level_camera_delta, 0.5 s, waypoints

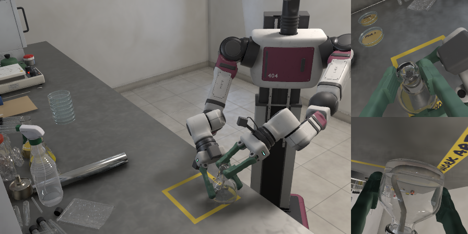R 104 663 784, 32 57 -76, 92 0 39, 71. L 105 595 789, -82 48 -32, -36 0 93, 28. Camera 1597, -3 47 88, 100 6 0

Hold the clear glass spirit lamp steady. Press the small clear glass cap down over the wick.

R499503499500500500489 L499514499500500500473
